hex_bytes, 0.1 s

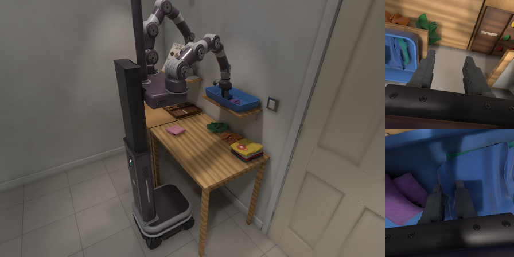R 257 608 1518, 8 100 4, -55 1 84, 22. L 5 422 1664, 11 99 6, -55 1 84, 47. Base. Camera 951, 1 50 86, 100 -2 0

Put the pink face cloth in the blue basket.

80080A800800800800C858008008008008008007F4800800800
